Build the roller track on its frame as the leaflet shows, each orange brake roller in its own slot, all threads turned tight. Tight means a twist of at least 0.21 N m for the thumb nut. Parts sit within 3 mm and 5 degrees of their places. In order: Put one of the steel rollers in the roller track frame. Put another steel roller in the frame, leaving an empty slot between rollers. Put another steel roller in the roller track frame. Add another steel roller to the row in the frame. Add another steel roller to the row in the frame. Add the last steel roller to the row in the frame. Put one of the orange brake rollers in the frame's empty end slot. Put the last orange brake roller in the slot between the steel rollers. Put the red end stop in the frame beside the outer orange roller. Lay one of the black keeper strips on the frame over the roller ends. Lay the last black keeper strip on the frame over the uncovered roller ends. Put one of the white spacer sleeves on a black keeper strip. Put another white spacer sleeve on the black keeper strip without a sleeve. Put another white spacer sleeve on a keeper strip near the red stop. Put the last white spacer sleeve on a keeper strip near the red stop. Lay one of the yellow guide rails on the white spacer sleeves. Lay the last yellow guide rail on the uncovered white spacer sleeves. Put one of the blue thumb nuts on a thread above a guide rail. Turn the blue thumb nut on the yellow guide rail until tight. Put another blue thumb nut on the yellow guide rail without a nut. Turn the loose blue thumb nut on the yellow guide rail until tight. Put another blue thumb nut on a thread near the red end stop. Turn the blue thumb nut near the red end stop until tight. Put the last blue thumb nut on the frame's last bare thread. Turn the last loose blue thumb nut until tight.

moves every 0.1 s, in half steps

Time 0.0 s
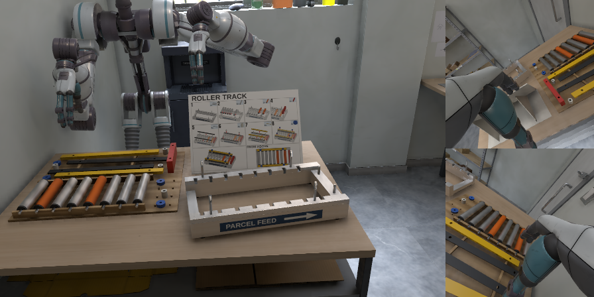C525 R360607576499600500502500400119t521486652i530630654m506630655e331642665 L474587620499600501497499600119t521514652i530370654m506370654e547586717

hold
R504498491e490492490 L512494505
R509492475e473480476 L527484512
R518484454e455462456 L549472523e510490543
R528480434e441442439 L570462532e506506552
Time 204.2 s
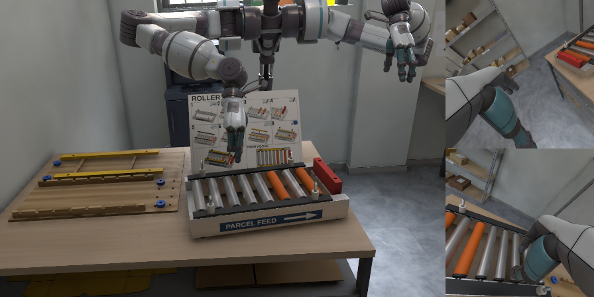C525 R508623514501600499486499401020t521530653i522586655m509554592e421537607 L653583580499600500496500600119t521514652i530370654m506370654e721585680

R404502562503496501500e418506584
R405500559503496501500e423506588
R405498559502496499500e427506595
R404504562502496499500e431510599
R404504562500496500500e436514604
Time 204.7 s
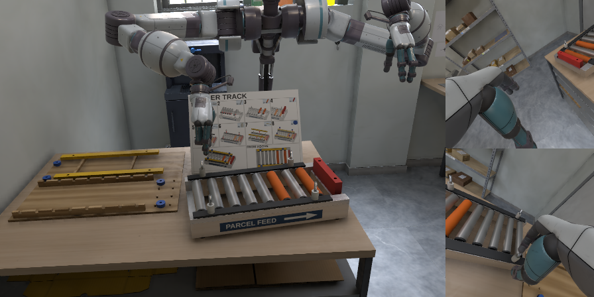C525 R483623531501600500490500401020t521530653i522586655m509554592e400539631 L653583580499600500496500600119t521514652i530370654m506370654e721585680

R405506559501496502500e444516602
R405510559503496501500e449520606
R405514559502496499500e455524609
R405516559500496500500e461522611
R406520561
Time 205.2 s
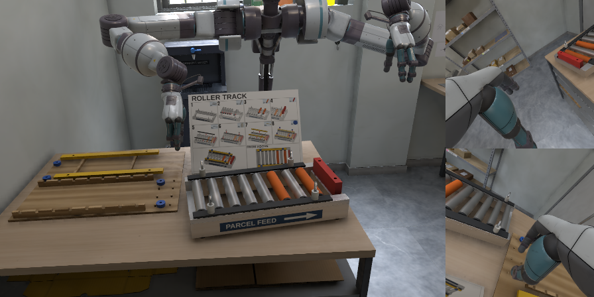C525 R458626547500600500494500400020t521530653i522586655m509554592e387544660 L653583580499600500496500600119t521514652i530370654m506370654e721585680

R407516560502496499500
R407516560502496499500
R406520561500496500500
R405520559500496500500
R405518559500496500500
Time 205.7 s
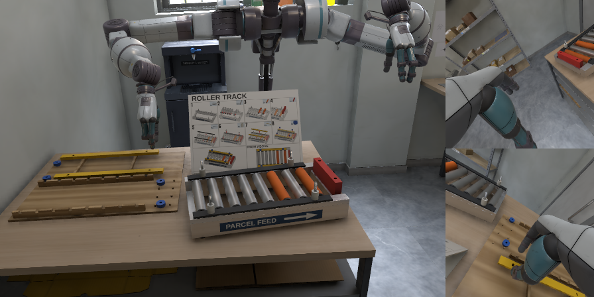C525 R433631563500600500498500400020t521530653i522586655m509554592e382551690 L653583580499600500496500600119t521514652i530370654m506370654e721585680

R407518558
R405518559500496500500e504520594
R405518559e510522588
R407518560500496500500e513518577
R407520560e514510570
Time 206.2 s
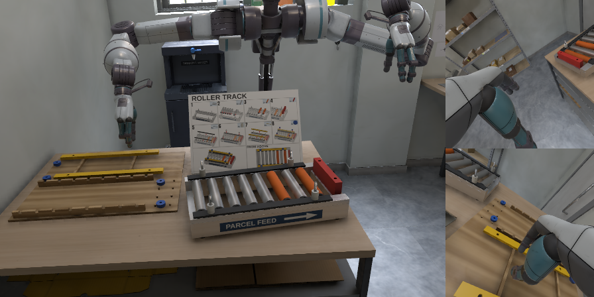C525 R408635579500600500501500400020t521530653i522586655m509554592e384556714 L653583580499600500496500600119t521514652i530370654m506370654e721585680

R405520559501496502500e514508567
R407518558e515508560
R411522558500496500500e515508551
R419526552e511504537
R446538534e506504519
